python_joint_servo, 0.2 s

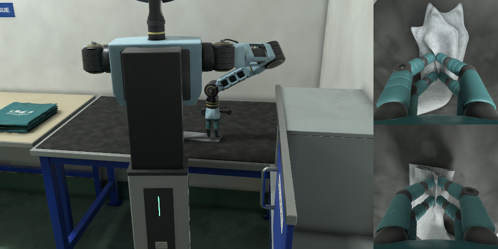R joints 84 55 -125 122 -117 59 83, 336 -210 835, 0 0 -100, -99 13 0, 0, tips 19 -7 132, 19 9 132, -19 7 132, -19 -8 132. L joints 85 18 -124 115 -112 60 150, 299 38 836, 0 0 -100, 70 71 0, 0, tips 19 7 132, 19 -9 132, -19 -3 131, -19 12 130. Torso joints 769. Base. Camera -1339 -157 1562, 93 4 -38, 3 -100 -2
right.servo_j([1.473, 0.963, -2.184, 2.123, -2.036, 1.033, 1.442])
right.gripper.move(0.000)
right.move_thumb(0.019, -0.007, 0.132)
right.move_index(0.019, 0.009, 0.132)
right.move_middle(-0.019, 0.007, 0.132)
right.move_ring(-0.019, -0.008, 0.132)
left.servo_j([1.482, 0.308, -2.172, 2.002, -1.953, 1.047, 2.615])
left.gripper.move(0.000)
left.move_thumb(0.019, 0.007, 0.132)
left.move_index(0.019, -0.009, 0.132)
left.move_middle(-0.019, -0.003, 0.131)
left.move_ring(-0.019, 0.012, 0.130)
torso.move(0.769)
base.move(0.000, 0.000, 0.000)

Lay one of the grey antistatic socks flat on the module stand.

right.servo_j([1.473, 0.962, -2.183, 2.124, -2.036, 1.035, 1.444])
right.move_thumb(0.019, 0.006, 0.126)
right.move_index(0.019, -0.011, 0.122)
right.move_middle(-0.019, -0.012, 0.122)
right.move_ring(-0.019, 0.011, 0.122)
left.servo_j([1.480, 0.309, -2.171, 2.005, -1.960, 1.050, 2.620])
left.move_thumb(0.019, -0.006, 0.126)
left.move_index(0.019, 0.012, 0.122)
left.move_middle(-0.019, 0.012, 0.122)
left.move_ring(-0.019, -0.003, 0.124)
